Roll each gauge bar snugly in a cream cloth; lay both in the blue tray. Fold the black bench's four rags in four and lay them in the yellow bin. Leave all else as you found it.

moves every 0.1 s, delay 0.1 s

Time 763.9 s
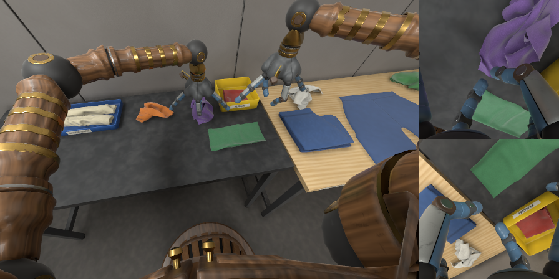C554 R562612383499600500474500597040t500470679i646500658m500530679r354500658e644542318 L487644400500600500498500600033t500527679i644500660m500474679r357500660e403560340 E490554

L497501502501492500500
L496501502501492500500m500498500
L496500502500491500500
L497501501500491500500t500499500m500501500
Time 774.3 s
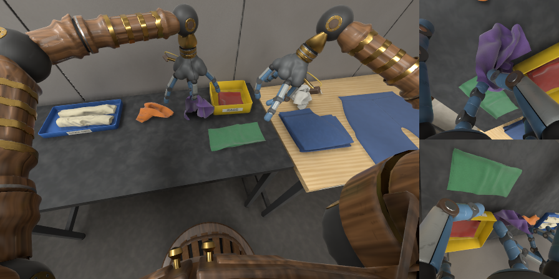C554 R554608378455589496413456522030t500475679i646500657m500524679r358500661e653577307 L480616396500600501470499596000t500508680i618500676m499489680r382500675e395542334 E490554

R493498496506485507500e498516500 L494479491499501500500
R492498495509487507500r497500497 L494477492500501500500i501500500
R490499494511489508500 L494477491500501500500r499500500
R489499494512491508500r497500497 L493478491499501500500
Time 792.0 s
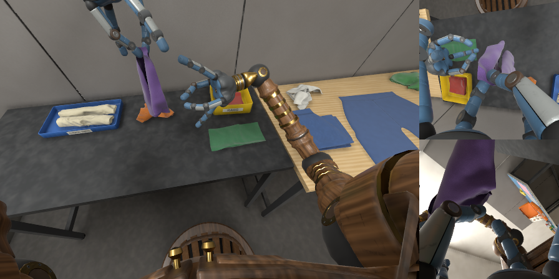C554 R479596360408510463538500407021t500479678i645500658m500519678r354500658e604642320 L452555368526594478435500424000t500508680i619500676m499489680r382500676e368536316 E490554

R488499493e495500503
R488499493e494500503
R488499493e494501503
R488500493e494501503
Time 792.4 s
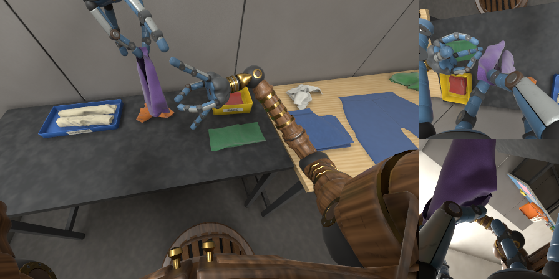C554 R474596358408510462538500407019t500480679i647500657m500519679r354500658e602642321 L452556368526594478435500424000t500508680i619500676m499489680r382500676e368536316 E490554

R488500494e494501503
R488500494e494501503
R488500493e494501503
R488501493e494501503
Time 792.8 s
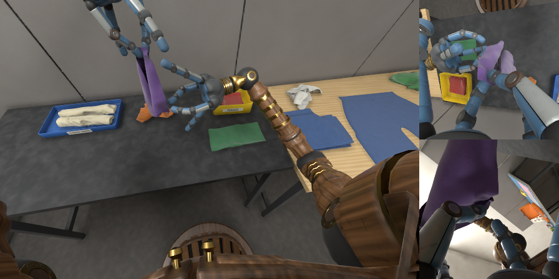C554 R468596355408510462538500407019t500480679i646500657m500519679r354500658e599643322 L452555368526594478435500424000t500508680i619500676m499489680r382500676e368536316 E490554

R488501494e494501503
R490500495e495500503
R492500495e495500502
R494500496e496500502
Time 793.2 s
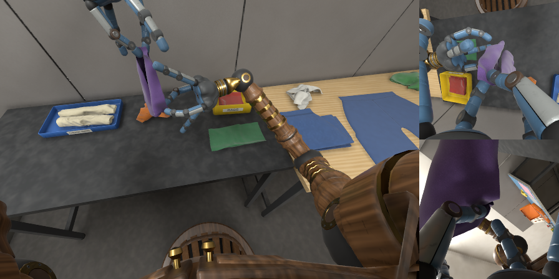C554 R464597354408510462538500407019t500480679i646500657m500519679r354500658e598643323 L452555368526594478435500424000t500508680i619500676m499489680r382500676e368536316 E490554

R496500497e497500502
hold
hold
hold
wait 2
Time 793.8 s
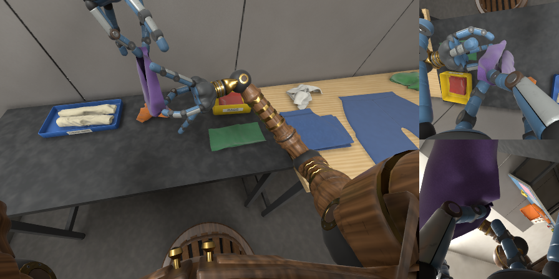C554 R462597353408510463538500407019t500480679i646500657m500519679r354500658e597643323 L452555368526594478435500424000t500508680i619500676m499489680r382500676e368536316 E490554

Rt500502500m500498500
R500499499t500504500m500496500
Rt500504500m500495500
Rt500504500m500495500
R500500499t500504500m500495500
Rt500504500m500495500
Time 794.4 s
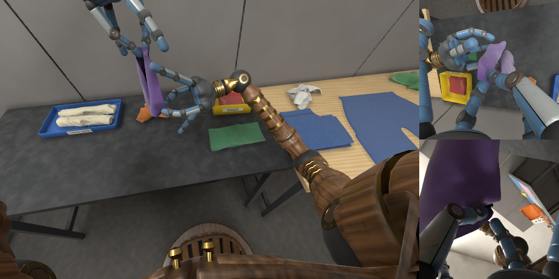C554 R462597353408510463538500407010t500484679i646500657m500515679r354500658e597643323 L452555368526594478435500424000t500508680i619500676m499489680r382500676e368536316 E490554

Rt500504500m500495500
R500499499t500505500m500494500
Rt500505500m500493501
Rt500505500m500493501
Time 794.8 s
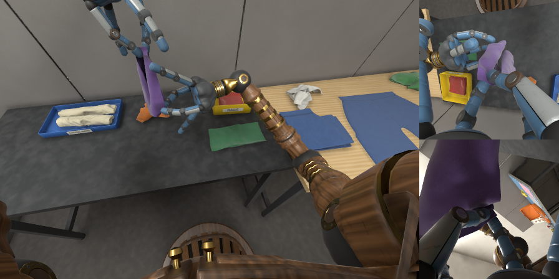C554 R462597353408510463538500407000t500490679i646500657m500509680r354500658e597643323 L452555368526594478435500424000t500508680i619500676m499489680r382500676e368536316 E490554

R500499499t500507500m500492499
R499499500t500508500
Rt500508497i499500501m500489495r500500499
R499500499t500511492i496500503m500479489r503500503
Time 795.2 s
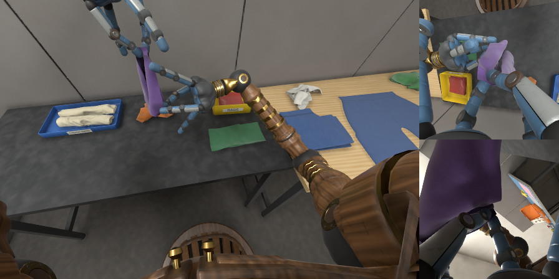C554 R462597354408510463538500407000t500493682i646500657m500510684r355500658e597643323 L452555368526594478435500424000t500508680i619500676m499489680r382500676e368536316 E490554

Rt500515489i492500507m500471485r507500506
Rt500517489i492500506m500472484r508500506
R500499499t500517490i492500506r509500507
Ri492500506r508500506
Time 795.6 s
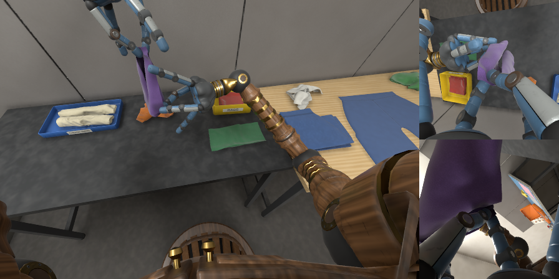C554 R462597354408510463538500407000t500492681i640500663m500507682r362500664e596643323 L452555368526594478435500424000t500508680i619500676m499489680r382500676e368536316 E490554

Ri492500505r508500505
Ri492500505r505500503
Ri492500505r503500502
R500499499i492500505r505500503
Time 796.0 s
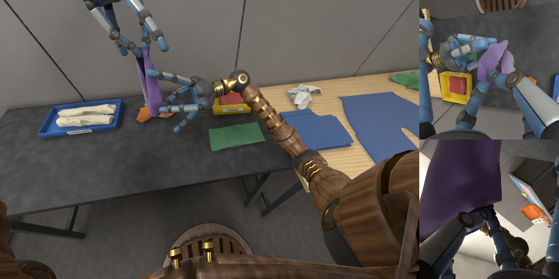C554 R462597354408510463537500407000t500492681i629500670m500507682r372500671e596643323 L452555368526594478435500424000t500508680i619500676m499489680r382500676e368536316 E490554

Ri491500505 L500499498
R505497500500501498500r503500502 L498499498
R510494501501502497500r502500501 L496499497
R512492502502503496500i497500501 L495499497
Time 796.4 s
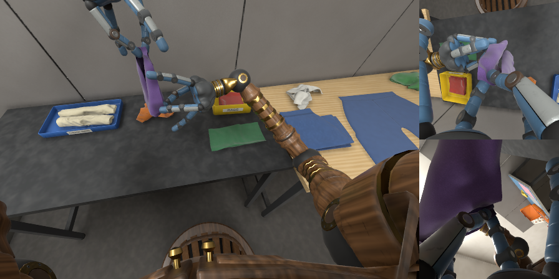C554 R463596354408512464536499407000t500492681i619500676m500507683r376500674e598641324 L451555367526594478435500424000t500508680i619500676m499489680r382500676e368536316 E490554

R512491502502503495500i497500501r501500500 L495500497
R513490502502503495500i497500501r501500500e515483507 L495500496
R514490503502503495500r502500501e517482507 L495500496
R515489502502504494500r504500502 L495499496
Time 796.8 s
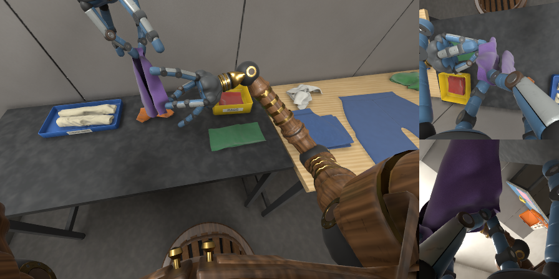C554 R468593355407519468532500405000t500492681i616500677m500507683r378500674e603637326 L449556367526594478435500424000t500508680i619500676m499489680r382500676e366537315 E490554

R515488502502504494500 L495500496
R515487503502504493500 L495500496
R515486503502504492500r502500500 L496500496
R515485503503504492500 L497500495
